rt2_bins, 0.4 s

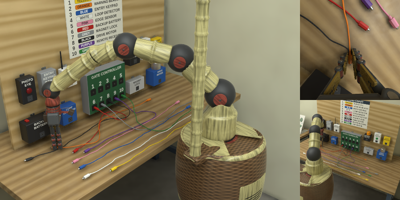R 565 521 784, -5 3 -100, -86 50 5, 13. Base. Camera -887 1087 1733, 71 -55 -43, -61 -79 0

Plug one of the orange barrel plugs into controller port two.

0 131 117 155 128 126 119 254 128 128 128
